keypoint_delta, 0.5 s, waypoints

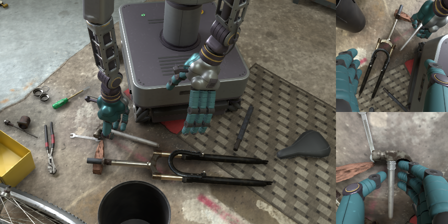R -161 1370 1037, -1 100 1, 26 -1 96, 34, tips 0 -32 232, 37 30 234, 0 30 235, -37 31 235. L 129 1055 927, -31 94 -13, -37 0 93, 202, tips 0 119 232, 37 -117 235, 0 -116 235, -37 -117 234. Camera 1402, 5 76 65, 100 -7 0

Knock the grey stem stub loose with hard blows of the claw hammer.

R500503500498500495501500504t500499500i500500500m500500500r500501500 Lt500501500i500499500m500500500r500500500
